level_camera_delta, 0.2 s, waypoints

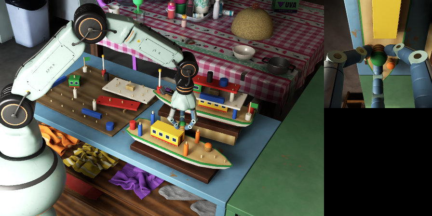R 99 946 1247, -1 100 0, 89 0 46, 24, tips 0 -19 146, 18 10 147, -17 10 146. Base. Camera 1124, 1 57 82, 100 -3 0

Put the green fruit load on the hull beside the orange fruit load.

R562532449500502500485t500508496i489494494m511494494 B499500500
